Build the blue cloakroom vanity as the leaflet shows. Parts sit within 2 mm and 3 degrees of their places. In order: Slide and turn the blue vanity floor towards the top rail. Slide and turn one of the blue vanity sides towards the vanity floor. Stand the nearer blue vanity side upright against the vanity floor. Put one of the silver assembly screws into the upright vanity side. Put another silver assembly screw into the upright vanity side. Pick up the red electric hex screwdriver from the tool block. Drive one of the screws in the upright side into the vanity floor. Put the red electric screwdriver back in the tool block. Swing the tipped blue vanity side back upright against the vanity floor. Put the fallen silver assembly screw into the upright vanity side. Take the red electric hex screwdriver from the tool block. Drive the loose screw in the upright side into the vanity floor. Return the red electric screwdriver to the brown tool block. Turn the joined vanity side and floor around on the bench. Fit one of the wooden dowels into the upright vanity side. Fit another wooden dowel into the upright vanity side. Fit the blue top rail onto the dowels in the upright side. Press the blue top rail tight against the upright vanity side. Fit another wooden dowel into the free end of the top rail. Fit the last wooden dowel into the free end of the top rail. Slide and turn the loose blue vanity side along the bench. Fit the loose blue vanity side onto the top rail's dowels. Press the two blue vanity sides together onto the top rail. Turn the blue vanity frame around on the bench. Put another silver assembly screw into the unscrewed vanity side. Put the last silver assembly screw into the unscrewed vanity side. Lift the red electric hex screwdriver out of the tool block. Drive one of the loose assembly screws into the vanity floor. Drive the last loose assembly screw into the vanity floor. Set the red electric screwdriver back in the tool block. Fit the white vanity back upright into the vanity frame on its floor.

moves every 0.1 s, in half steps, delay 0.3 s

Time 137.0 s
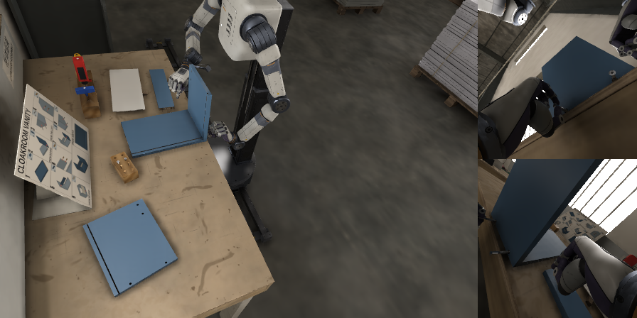C550 R464740544482588457466453419000t521544580i517547624m506544575r490541566l477539560e472711668 L505753502412488454490599495000t518463606i519446608m507455563r490457556l478458551e588717532

L490500495
L489500493
L490500495
L491500496
L492500495
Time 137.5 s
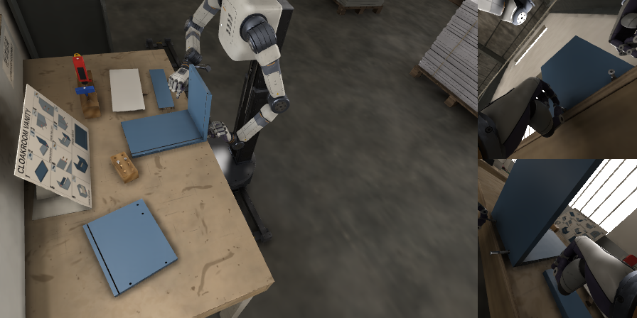C550 R464740544482588457466453419000t521544580i517547624m506544575r490541566l477539560e472711668 L504754501412488454490599495000t518463606i519446608m507455563r490457556l478458551e587718531

hold
hold
hold
Lt500496498i500503498
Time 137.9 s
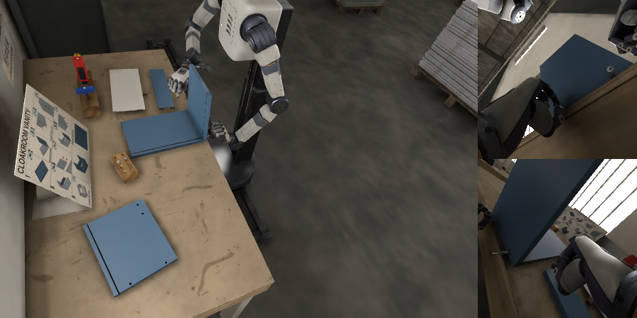C550 R464740544482588457466453419000t521544580i517547624m506544575r490541566l477539560e472711668 L502754500412488454490599495000t518463605i519446608m507455563r490457556l478458551e586718531

Lt500499499i500501499
Lt500501500i500499500
Lt500504500i500497500
Lt500506502i500495500
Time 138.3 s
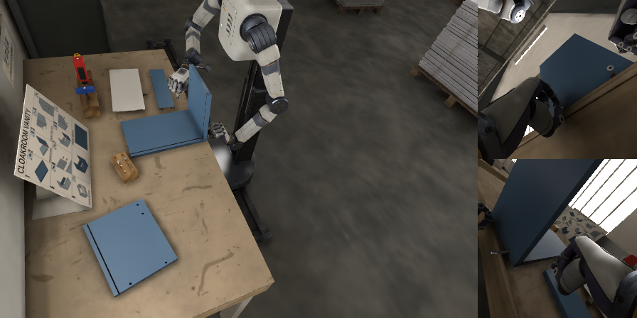C550 R464740544482588457466453419000t521544580i517547624m506544575r490541566l477539560e472711668 L502754500412488454490599495000t518463605i519446608m507455563r490457556l478458551e586718531

Lt500508502i499491500m500501505r500501502l500502503
Lt500504500i499493500m500502507r500502506l500501503
Lt500501499m500501507r500501505l500501504
Lm499500506
